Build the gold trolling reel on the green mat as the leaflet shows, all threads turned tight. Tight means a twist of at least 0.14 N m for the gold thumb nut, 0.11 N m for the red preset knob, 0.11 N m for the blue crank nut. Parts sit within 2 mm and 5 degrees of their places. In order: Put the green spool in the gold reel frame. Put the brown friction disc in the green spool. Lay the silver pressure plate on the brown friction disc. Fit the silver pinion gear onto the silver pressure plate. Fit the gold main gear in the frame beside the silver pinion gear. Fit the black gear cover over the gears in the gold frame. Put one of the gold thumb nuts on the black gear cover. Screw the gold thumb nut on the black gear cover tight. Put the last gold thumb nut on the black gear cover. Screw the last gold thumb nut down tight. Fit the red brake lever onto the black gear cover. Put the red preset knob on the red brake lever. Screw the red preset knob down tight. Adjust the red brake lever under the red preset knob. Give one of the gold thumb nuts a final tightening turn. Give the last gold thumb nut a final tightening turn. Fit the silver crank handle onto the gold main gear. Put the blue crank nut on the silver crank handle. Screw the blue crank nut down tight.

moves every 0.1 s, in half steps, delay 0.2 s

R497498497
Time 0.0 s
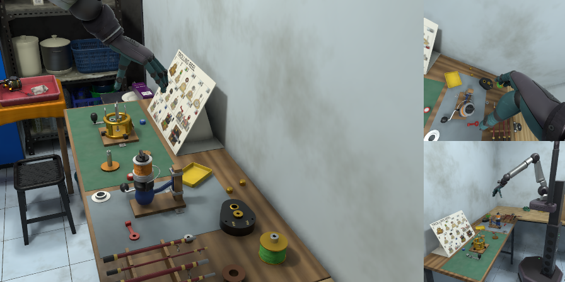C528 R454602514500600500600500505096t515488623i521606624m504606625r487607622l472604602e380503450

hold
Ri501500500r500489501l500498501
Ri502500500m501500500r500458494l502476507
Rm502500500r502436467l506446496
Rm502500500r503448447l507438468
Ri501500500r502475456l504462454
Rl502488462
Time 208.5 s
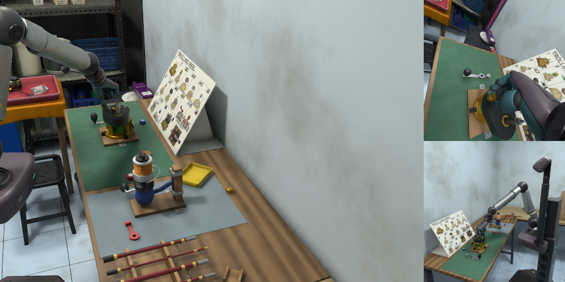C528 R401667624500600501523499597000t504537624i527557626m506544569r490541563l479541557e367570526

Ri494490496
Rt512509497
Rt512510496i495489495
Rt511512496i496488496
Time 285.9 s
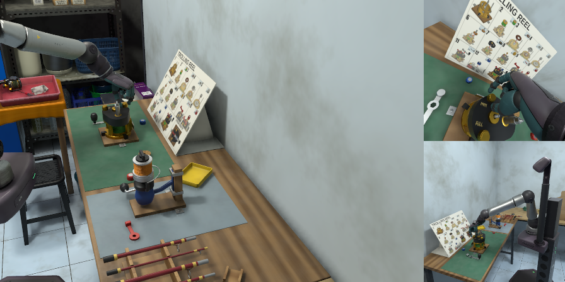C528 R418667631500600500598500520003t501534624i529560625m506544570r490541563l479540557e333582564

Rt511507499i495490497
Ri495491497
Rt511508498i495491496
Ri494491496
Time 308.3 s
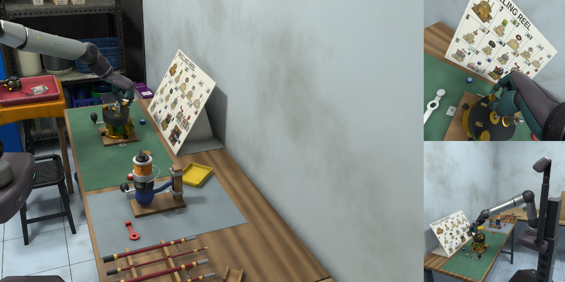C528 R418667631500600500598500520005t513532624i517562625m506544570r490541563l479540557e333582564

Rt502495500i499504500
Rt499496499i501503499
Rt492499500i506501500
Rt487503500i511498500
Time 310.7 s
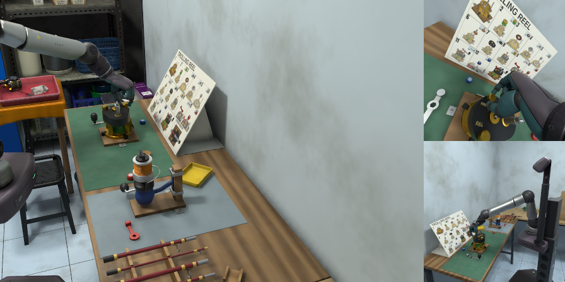C528 R418667631500600500598500520011t516529624i515565625m506544570r490541563l479540557e333582564

Rt489507500i510493500
Rt496508500i503492499
Rt505511499i497490498
Rt510513498i494488496
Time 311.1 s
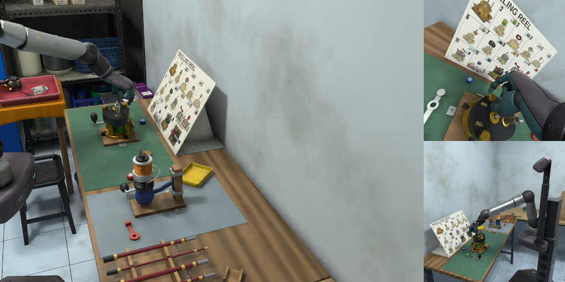C528 R418667631500600500598500520004t502533624i529560625m506544570r490541563l479540557e333582564

Rt511508499i494491497
Rt510507499
Rt510507499i495491497
Rt511508498i495491497
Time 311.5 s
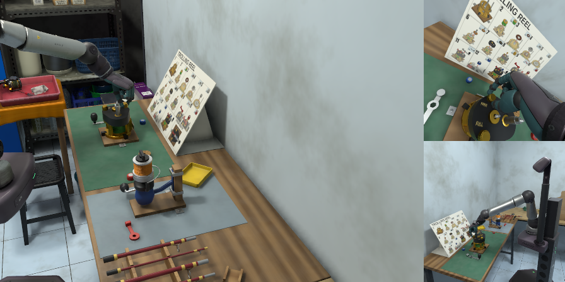C528 R418667631500600500598500520000t505537624i526558625m506544570r490541563l479540557e333582564

Rt512509497i495490496
Ri495490495
Rt511511496i495489495
Rt510512496
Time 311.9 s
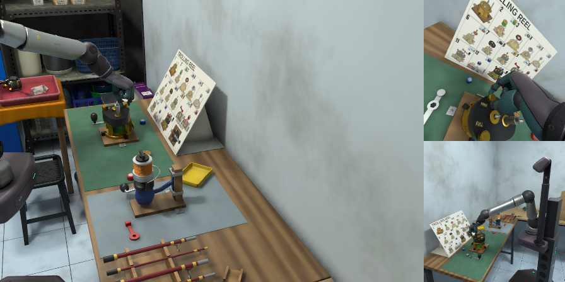C528 R418667631500600500598500520003t508534625i522560626m506544570r490541563l479540557e333582564

Rt509513495
Rt504500500i498500500
Rt503497500i499503500
Rt502496500i499504500
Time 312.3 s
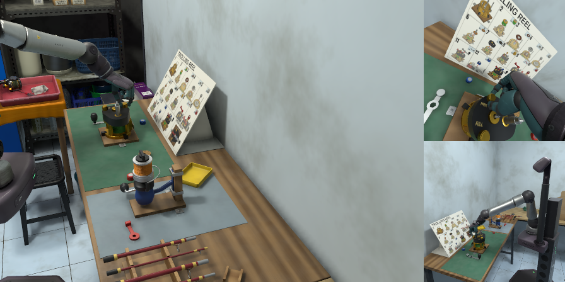C528 R418667631500600500598500520006t514532624i516562625m506544570r490541563l479540557e333582564

Rt499497500i502503500
Rt492499500i508500500
Rt487504500i512496500
Rt486507500i512494500
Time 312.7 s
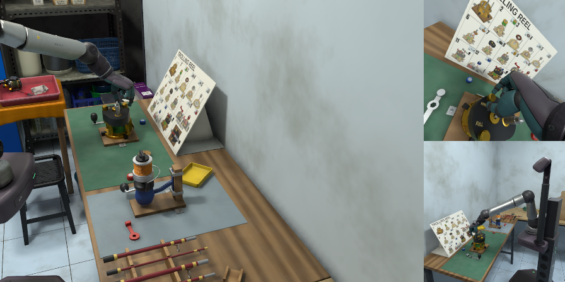C528 R418667631500600500598500520012t515528625i516566625m506544570r490541563l479540557e333582564

Rt493508499i506493499
Rt502510499i499491498
Rt509512498i494488497
Rt510511498i494488496
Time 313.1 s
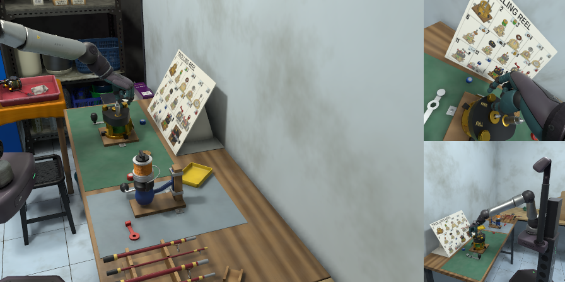C528 R418667631500600500598500520002t501535624i529559625m506544570r490541563l479540557e333582564

Rt511507499i495491497
Ri495491497
Rt511508498i495491496
Rt511509497i495490496
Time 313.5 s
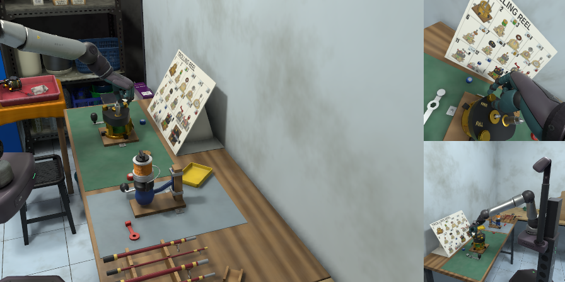C528 R418667631500600500598500520000t505536624i526558625m506544570r490541563l479540557e333582564

Rt512510497i495490496
Rt512510496i495489495
Rt511512496i495489496
Rt510513496
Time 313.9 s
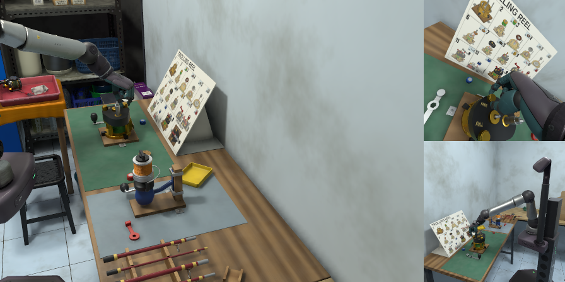C528 R418667631500600500598500520003t509534625i522560626m506544570r490541563l479540557e333582564

hold
Rt503498500i499502500
Rt502495500i499504500
Rt499495499
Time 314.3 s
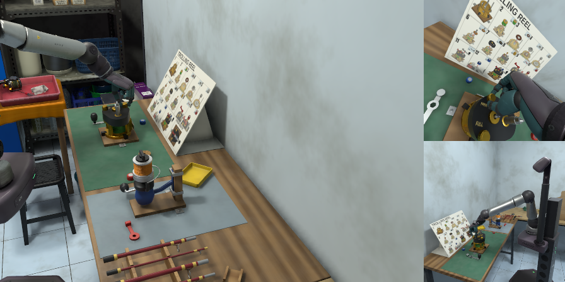C528 R418667631500600500598500520006t516532625i516562626m506544570r490541563l479540557e333582564

Rt494498499i505502499
Rt488502500i511498500
Rt486506500i513495500
Rt490507500i509493500
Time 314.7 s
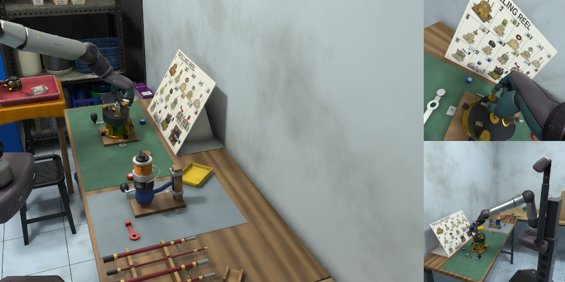C528 R418667631500600500598500520012t513528624i518566625m506544570r490541563l479540557e333582564

Rt498509500i502492499
Rt506511499i496489497
Rt510513498i494487496
Rt511507499i495491497
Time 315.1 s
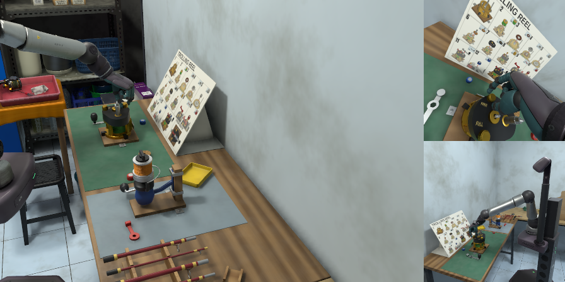C528 R418667631500600500598500520000t502536624i529558625m506544570r490541563l479540557e333582564

Ri495491497
Rt510507498i494491496
Rt511508497i494491496
Rt511509497i494491496
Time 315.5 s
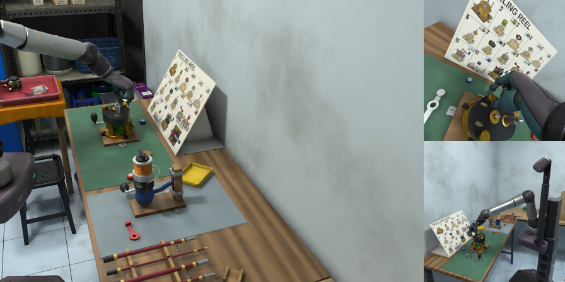C528 R418667631500600500598500520000t505536625i526558625m506544570r490541563l479540557e333582564

Rt512510497i495490496
Rt511512496i496489495
Rt510513496i497488496
hold
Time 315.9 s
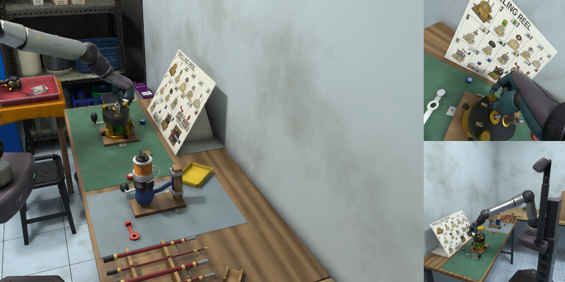C528 R418667631500600500598500520005t510533625i520561626m506544570r490541563l479540557e333582564

Rt504499500i498501500
Rt503496500i499503500
Rt501495499i499504499
Rt496497499i503503499
